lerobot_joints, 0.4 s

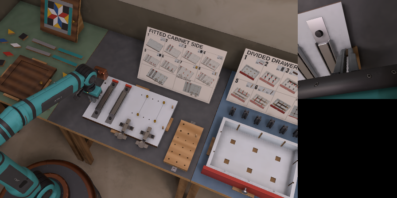R joints 25 -8 117 0 71 -13, 508 -208 38, 0 0 -100, 20 98 0, 6. Camera -249 -678 1425, 51 11 -85, 21 -98 -1
{"j1.pos": 24.9, "j2.pos": -8.5, "j3.pos": 117.1, "j4.pos": 0.1, "j5.pos": 71.3, "j6.pos": -13.2, "grip.pos": 6}

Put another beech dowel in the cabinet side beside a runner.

{"j1.pos": 24.9, "j2.pos": -8.3, "j3.pos": 117.4, "j4.pos": 0.1, "j5.pos": 70.8, "j6.pos": -13.1, "grip.pos": 15}
